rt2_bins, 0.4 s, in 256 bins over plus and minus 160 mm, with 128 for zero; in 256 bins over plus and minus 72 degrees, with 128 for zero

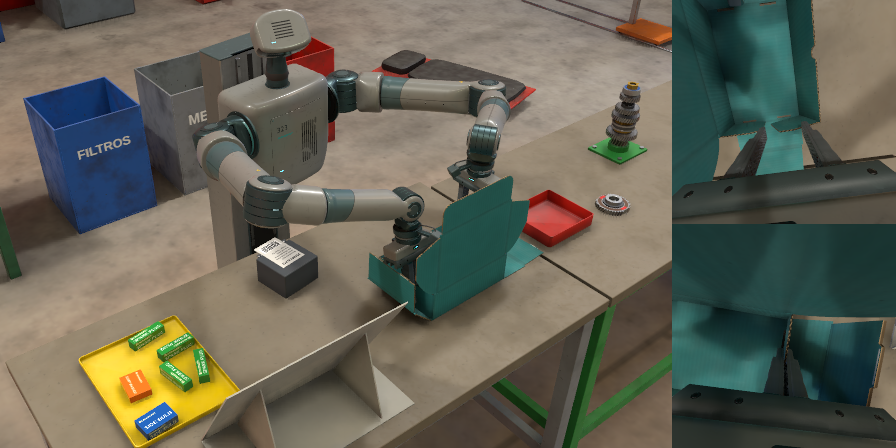R 656 -98 32, 18 -1 -98, -9 -100 0, 3. L 627 167 108, -3 1 -100, -99 11 3, 65. Base. Camera 1546 -1243 1266, -58 57 -57, 70 71 -1

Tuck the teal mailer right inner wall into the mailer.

0 128 128 128 128 128 128 248 130 129 123 128 128 128 126 128 128 128
